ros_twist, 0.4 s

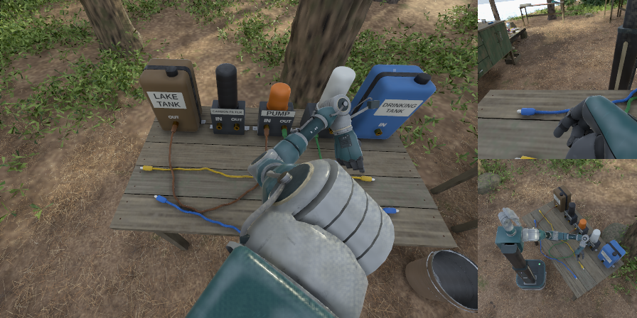R -32 -608 894, -61 -25 -75, -39 92 2, 20, tips 15 23 124, 15 71 126, 6 44 74, -10 40 66, -21 39 59. Base. Head -53 56. Camera 94 -63 1461, 34 -44 -83, -80 -60 0

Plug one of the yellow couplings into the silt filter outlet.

twist: {linear: {x: -0.041, y: -0.024, z: -0.076}, angular: {x: 0.00, y: 0.01, z: -0.02}}
gripper: {position: 0.020}
thumb: {thumb_x: 0.000, thumb_y: 0.000, thumb_z: 0.000}
index: {index_x: 0.000, index_y: 0.000, index_z: 0.000}
middle: {middle_x: 0.000, middle_y: 0.000, middle_z: 0.000}
ring: {ring_x: 0.000, ring_y: 0.000, ring_z: 0.000}
little: {little_x: 0.000, little_y: 0.000, little_z: 0.000}
cmd_vel: {linear: {x: 0.000, y: 0.000}, angular: {z: 0.000}}
head: {pan: 0.00, tilt: 0.00}
